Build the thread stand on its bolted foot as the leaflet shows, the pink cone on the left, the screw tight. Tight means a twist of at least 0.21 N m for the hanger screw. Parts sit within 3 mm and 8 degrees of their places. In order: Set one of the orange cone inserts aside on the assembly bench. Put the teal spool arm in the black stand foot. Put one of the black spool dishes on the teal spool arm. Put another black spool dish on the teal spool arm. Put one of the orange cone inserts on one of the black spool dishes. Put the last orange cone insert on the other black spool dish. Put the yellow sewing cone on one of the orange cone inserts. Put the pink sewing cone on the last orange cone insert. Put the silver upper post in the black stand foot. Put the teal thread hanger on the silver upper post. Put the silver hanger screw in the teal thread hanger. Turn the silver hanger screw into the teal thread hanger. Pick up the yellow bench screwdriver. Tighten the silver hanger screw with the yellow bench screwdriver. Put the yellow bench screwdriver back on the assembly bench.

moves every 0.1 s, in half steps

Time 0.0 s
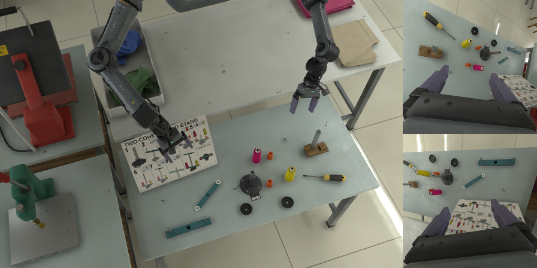C560 R460881451532594492418523448094e390801510 L594891506480586454411465473094e611822612

hold
R494494501 L504492500499498498500
R485486506 L511478499498496496500
R469472509 L520458499498494492500
R454458515 L533434499495490487500
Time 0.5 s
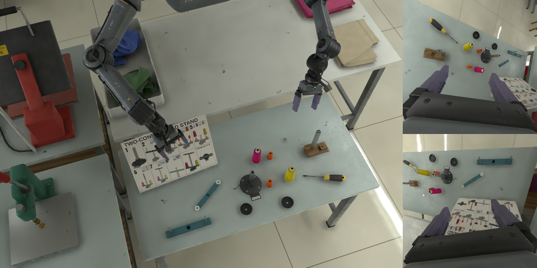C560 R455877453532594491418523448094e386799512 L598884506486586452410469470094e612820613

R440448519 L538420496494488485500
R433442523 L541418497496486484500
R430438522 L535432498495488487500
R430436522 L524454499497492490500
R433440523 L511476499
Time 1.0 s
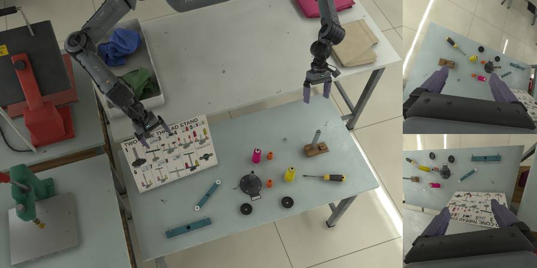C560 R436860459532594491418523448094e370789520 L606866505501585448410478462094e618812615

R439444520
R452458516
R467472510
R485484506
R495494503
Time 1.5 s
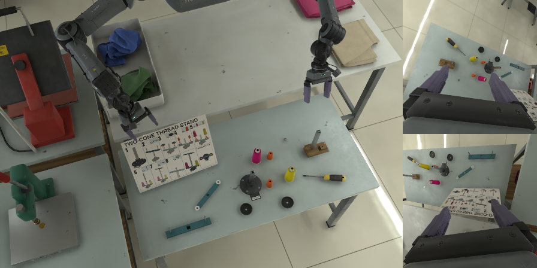C560 R427851462532594492418523448094e362782527 L606866505501585448410478462094e618812614

hold
Re499490498
hold
hold
hold
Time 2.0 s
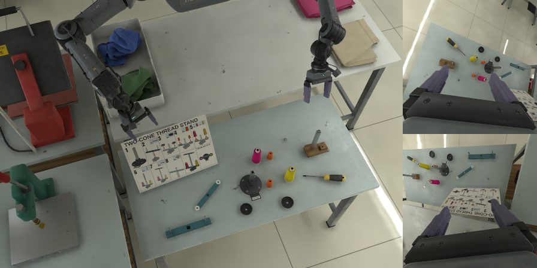C560 R427851462532594492418523448094e362781527 L606866505501585448410478462094e618812614

B500498495
B500491482
B500482465
B501475450
B502470440
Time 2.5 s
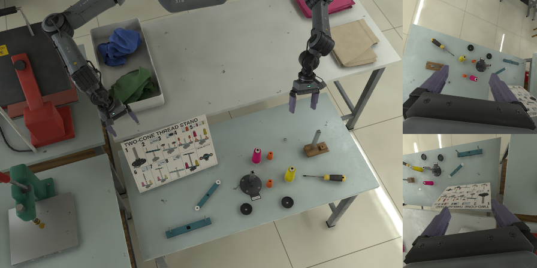C560 R402851468530594488412523458094e348781537 L585866488495585448406478473094e612812599

B502467435
B502468436
L501500502 B502471442
B502476452
B502484467
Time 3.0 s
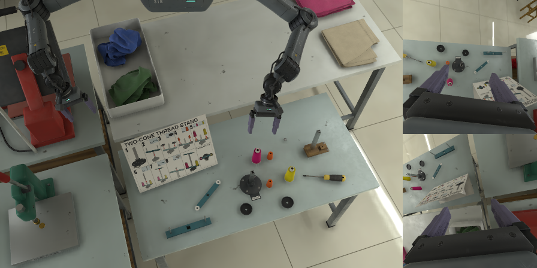C560 R358851484527594481405523478094e320781565 L542866464484585451403478494094e591812565

B501492484
hold
hold
hold
hold
hold
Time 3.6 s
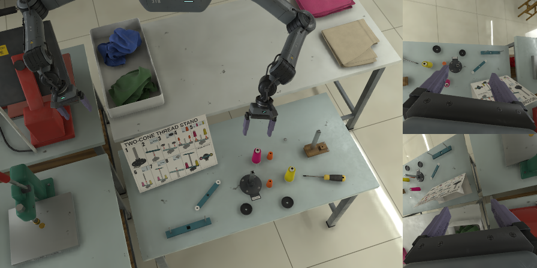C560 R356851485527594481405523479094e317781568 L539866463483585451403478495094e588812562

hold
R500506500 L500506500
R500512500e500512500 L500512500e500512500
R500520500e500522500 L500520500e500522500
R500526500e500530500 L500526500e502530499
R500534500e500536500 L500534500e500536500
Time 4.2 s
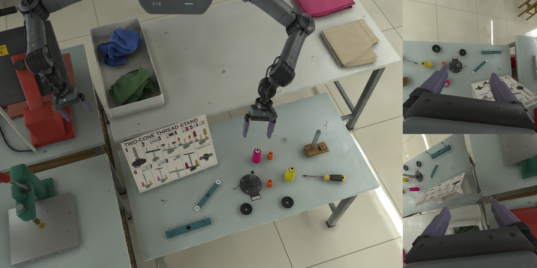C560 R356856485527594481405523479094e317785568 L539870463483585451403478495094e588816562

R500542500e500540500 L500542500e500540500
R500546500e500542500 L500546500e498542501
R500548500e500542500 L500548500e499542503
R500544500e500540500 L500544500e501540502
R500542500e500540500 L501542502e500540500
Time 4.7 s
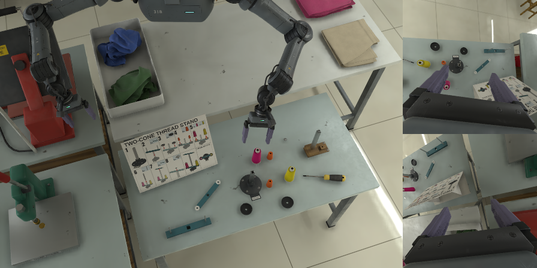C560 R356868485527594481405523479094e317797568 L539883463483585451403478495094e588827562

R500540500e500540500 L500540500e500540500
R501542502e500540500 L498542501e500542500
R500540500e500542500 L500542500e500542500
R500540500e500542500 L500542500e500542500
R500540500e500542500 L500538500e500540500
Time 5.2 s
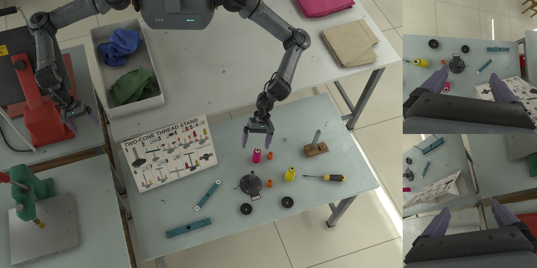C560 R356880485527594481405523479094e317808568 L539894463483585451403478495094e588839562

R500542500e500540500 L500540500e500540500
R500540500e500540500 L500540500e500540500
R500538500e500540500 L500538500e500540500
R500536500e500538500 L500536500e500538500
R500538500e500538500 L500538500e500538500
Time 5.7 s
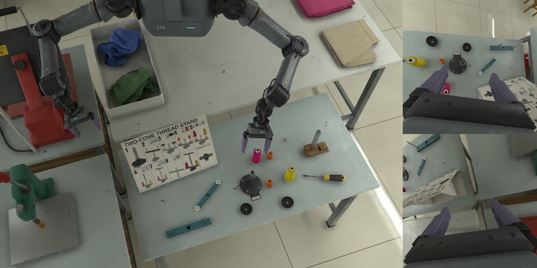C560 R356891485527594481405523479094e317819568 L539905463483585451403478495094e588850562

R500538500e500538500 L500538500e500538500
R500538500e500538500 L500538500e500538500
R500536500e500538500 L500536500e500538500
R500540500e500540500 L500540500e500540500
R500540500e500540500 L500540500e500540500
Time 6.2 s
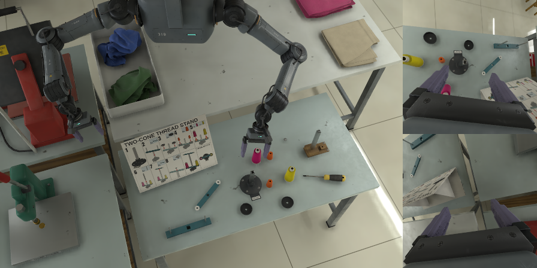C560 R356902485527594481405523479094e317830568 L539916463483585451403478495094e588861562

R500538500e500538500 L500538500e500538500
R500538500e500538500 L500538500e500538500
R500540500e500540500 L500542500e500540500
R498542501e500540500 L500542500e500540500
R500536500e500538500 L500536500e500538500
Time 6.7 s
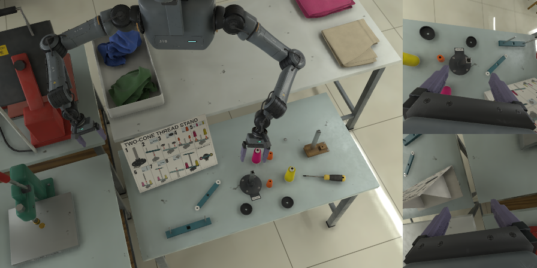C560 R356913485527594481405523479094e317841568 L539927463483585451403478495094e588871562

R500538500e500538500 L500536500e500538500
R500538500e500538500 L500538500e500538500
R500538500e500538500 L500538500e500538500
R500536500e500536500 L500536500e500538500
R500538500e500538500 L500538500e500538500
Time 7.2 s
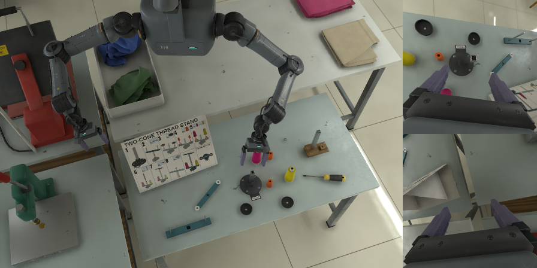C560 R356923485527594481405523479094e317852568 L539937463483585451403478495094e588882562

R500538500e500538500 L500538500e500538500
R500536500e500538500 L500536500e502538499
R500530500e500538500 L500530500e501538497
R500524500e500532500 L500524500e501532497
R500516500e500520500 L500516500e501518497
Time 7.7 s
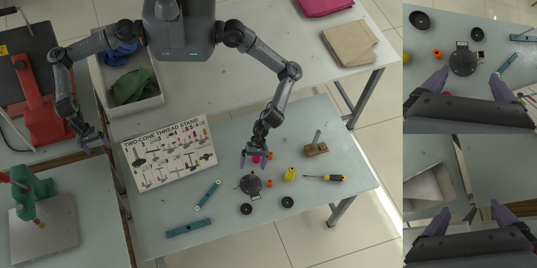C560 R356932485527594481405523479094e317862568 L539946463483585451403478495094e588892562

L500508500e500508500
hold
R500502500
hold
hold
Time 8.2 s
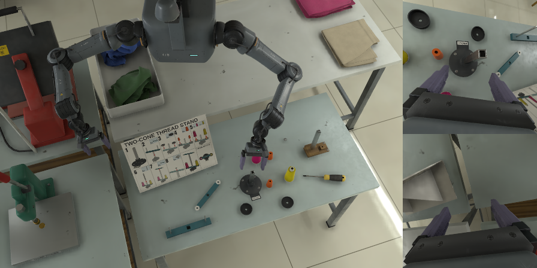C560 R356933485527594481405523479094e317863568 L539947463483585451403478495094e588893562

L502502499500500500460
L511502503499500498460
L523504506495500496460
L545508508491500491460
L562512506486500487470
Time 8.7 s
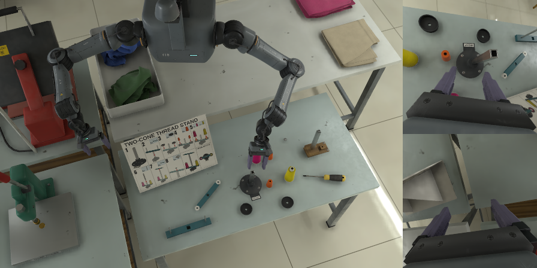C560 R355933485527594481405523479094e317863568 L546948464487584447402483496055e591891566

L571518493483500484500
L570522478482498482500
L555528463482498482500
L538530456483500484500
L520526465487500489500
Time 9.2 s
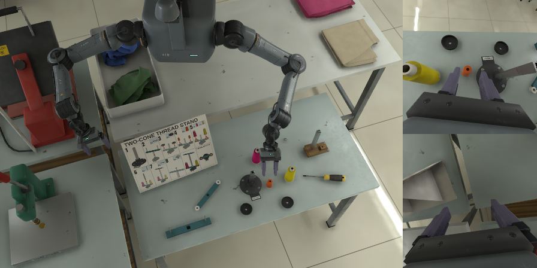C560 R356933485527594481405523479094e317863568 L561955457500575434400498497046e593889572

L509520478491498491500
L503510487
hold
L500500500
hold
hold
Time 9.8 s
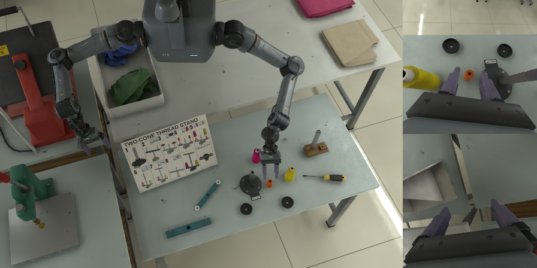C560 R356933485527594481405523479094e317863568 L562957454503573432400500496046e591892571

hold
L498508496
L498518492498502501500
L499530489
L500536487
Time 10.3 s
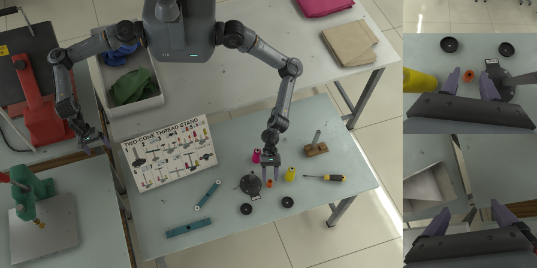C560 R356933485527594481405523479094e317863568 L562962453502573432400500497046e590894570

L499532489
L500524491
L501518493
L500512496
hold
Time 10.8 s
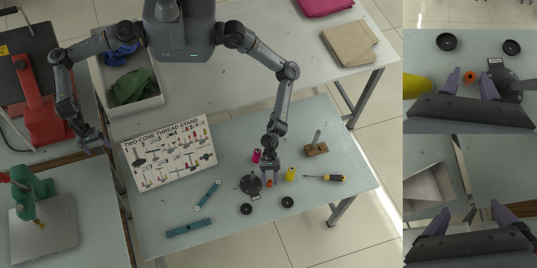C560 R356933485527594481405523479094e317863568 L561967451502573432400500497046e587898569

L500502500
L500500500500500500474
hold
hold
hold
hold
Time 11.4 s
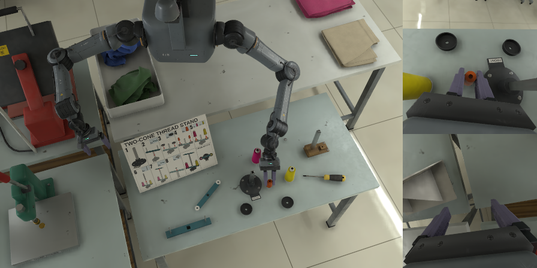C560 R356933485527594481405523479094e317863568 L561968451502573432400500497027e587898569

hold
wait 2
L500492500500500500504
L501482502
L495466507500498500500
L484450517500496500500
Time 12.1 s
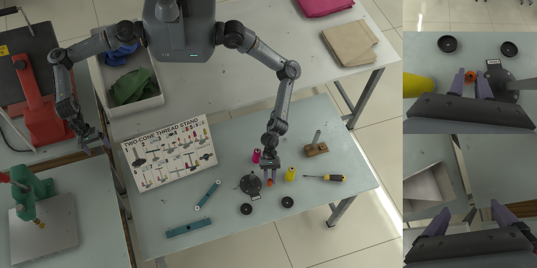C560 R356933485527594481405523479094e317863568 L561963451502573431400500497027e588896569

L471440531500492500500e515482517
L458438544500490500500e515486520
L443448554502490499500
L431464558502490499490
L425484559500490500504
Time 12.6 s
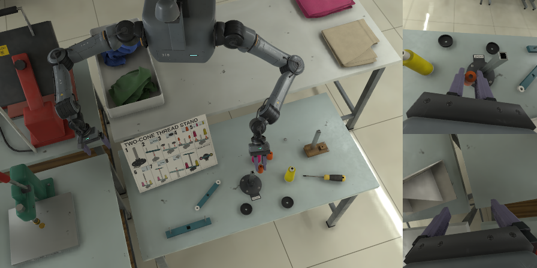C560 R356933485527594481405523479094e317863568 L548949464508573432401500488027e591893573

L420500564501490502500
L424516566501490502500
L431526563500490500500
L446528557500492500500
L464526548500494500500
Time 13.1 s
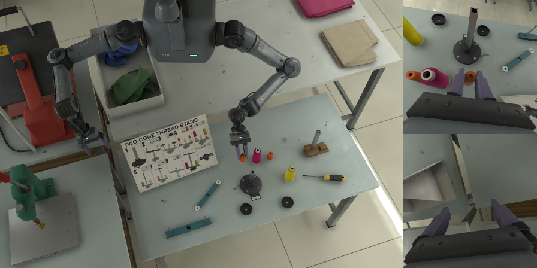C560 R355933485527594481405523479094e317863568 L529953481514573433402500479027e589897575

L472524541500494500500e505480470
L475522540500494500500e498486461
L478520536500496500500e494490454
L482518532500496500500e490490442
L486518530500494500500e482490430
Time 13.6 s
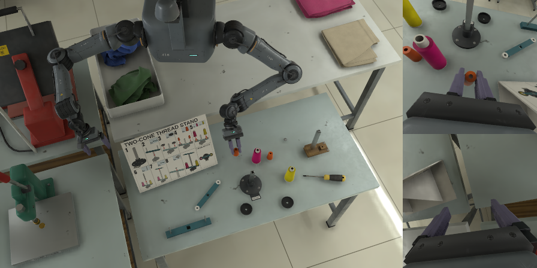C560 R355933485527594481405523479094e317863568 L522958491517573434403500475027e589893563

L484520531
L484520531500496500500
L483518529500496500500
L492514520502496499500
hold
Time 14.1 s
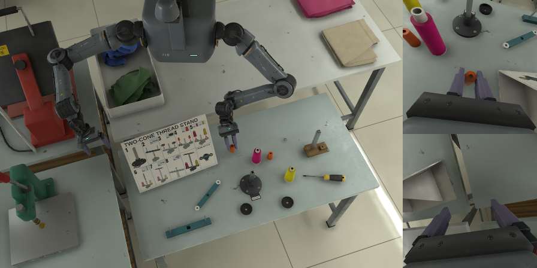C560 R355933485527594481405523479094e317863568 L518963498519573434404500472027e579890542

hold
hold
hold
hold
hold
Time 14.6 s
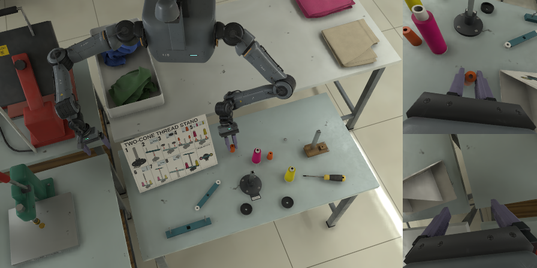C560 R356933485527594481405523479094e317863568 L518963499520574435404500471027e579890541

L500504500498500501500
L498510501
L498518501496500500500e489500483
L498520501e491500487
L499514498498500501500e499504503
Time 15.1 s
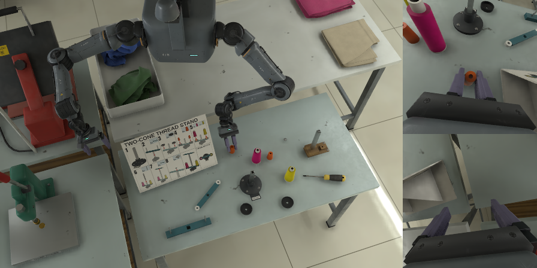C560 R355933485527594481405523479094e317863568 L518966498519572433404499471027e577890539

L499510503
L501504502
hold
hold
hold
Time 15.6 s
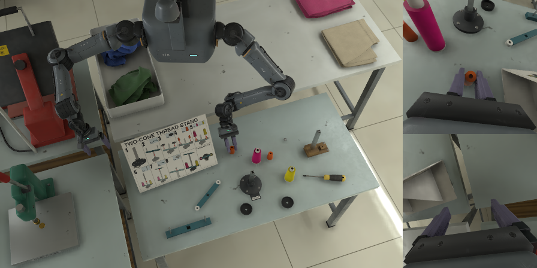C560 R356933485527594481405523479094e317863568 L518967499519572433404498471027e577891541

Le499482485
Le497468472
Le500464473
Le502466479
Le502470483
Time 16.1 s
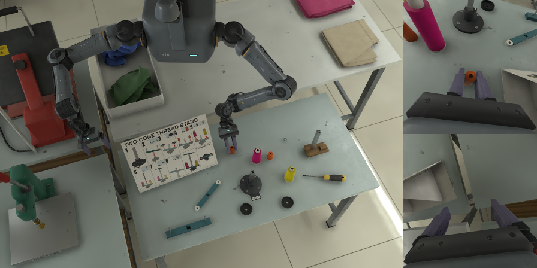C560 R356933485527594481405523479094e317863568 L518967498519572433404498471027e577884535

Le504472487
Le504468487
Le505476493
Le506478495
hold
